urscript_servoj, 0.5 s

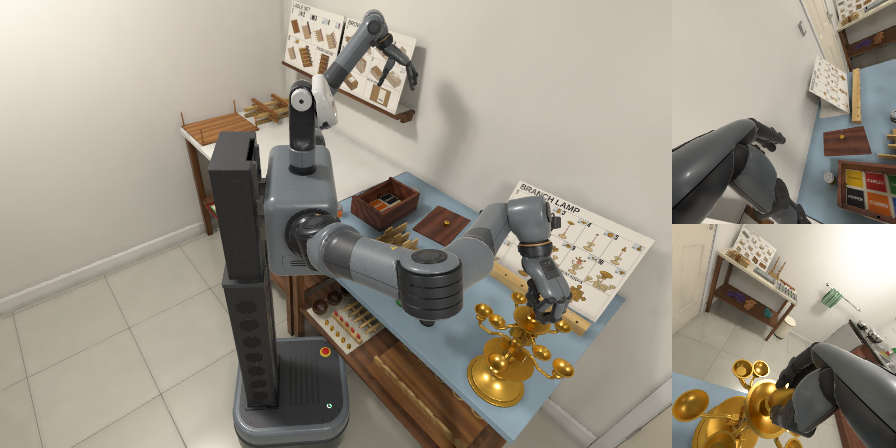R joints 109 81 -103 116 79 -98 125, 565 -321 309, 1 0 -100, 29 -96 0, 19, tips 16 28 123, 25 64 124, 6 63 124, -13 42 57. L joints 3 88 52 94 96 -108 -4, 400 550 495, 1 0 -100, -98 20 -1, 96, tips 17 13 122, 29 -106 123, 6 -107 125, -18 -107 121. Torso joints 635. Base. Camera 39 -809 966, 10 77 -63, 100 -9 5
servoj([1.8999, 1.4173, -1.7897, 2.0308, 1.3847, -1.7097, 2.1865]) # right
rq_move(203) # right
set_thumb([0.016, 0.028, 0.123]) # right
set_index([0.025, 0.064, 0.124]) # right
set_middle([0.006, 0.063, 0.124]) # right
set_ring([-0.013, 0.042, 0.057]) # right
servoj([0.0447, 1.5384, 0.9128, 1.6396, 1.6828, -1.8765, -0.0674]) # left
rq_move(0) # left
set_thumb([0.017, 0.013, 0.122]) # left
set_index([0.029, -0.106, 0.123]) # left
set_middle([0.006, -0.107, 0.125]) # left
set_ring([-0.018, -0.107, 0.121]) # left
set_torso([0.635])
set_base([0.000, 0.000, 0.0000])

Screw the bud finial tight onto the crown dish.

servoj([1.9080, 1.3125, -1.7889, 1.8993, 1.5317, -1.8435, 2.4187]) # right
rq_move(200) # right
set_thumb([0.017, 0.027, 0.123]) # right
set_index([0.025, 0.066, 0.124]) # right
set_middle([0.006, 0.064, 0.124]) # right
set_ring([-0.014, 0.042, 0.057]) # right
servoj([0.0464, 1.5424, 0.9129, 1.6381, 1.6859, -1.8782, -0.0651]) # left
set_torso([0.634])
set_base([0.000, 0.000, -0.0001])
